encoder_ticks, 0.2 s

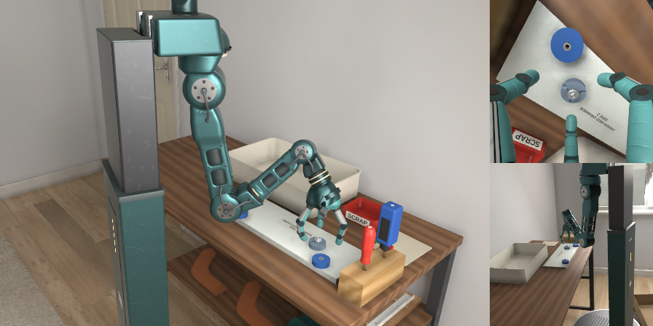R joints 23 4 131 -25 -101 -151, 386 -169 858, 0 0 -100, -44 90 0, 89, tips 0 -59 153, 43 25 152, -43 25 153. Torso joints 634. Base. Camera -271 -1046 1548, 39 83 -41, 90 -43 1
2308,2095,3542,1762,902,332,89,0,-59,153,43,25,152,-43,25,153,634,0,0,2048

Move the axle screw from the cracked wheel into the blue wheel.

2296,2093,3542,1756,901,340,69,0,-49,152,33,19,143,-33,19,143,634,0,0,2048
